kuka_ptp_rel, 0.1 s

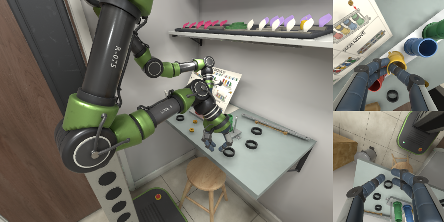R joints -8 -39 133 -41 -77 -104, 272 -270 1037, 10 -3 -99, -46 89 -7, 13, tips 0 -16 146, 12 14 147, -12 14 147. L joints -9 23 65 34 -102 57, 585 74 982, 15 -5 -99, -68 -73 -7, 0, tips 0 6 145, 12 -6 146, -12 -7 146. Torso joints 841. Base. Camera -102 -568 1484, 42 74 -52, 84 -53 -8

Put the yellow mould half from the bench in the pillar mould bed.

R: GRIP(12.6)
L: PTP_REL {A1 -0.04, A2 -0.32, A3 0.31, A4 0.12, A5 0.25, A6 0.52}
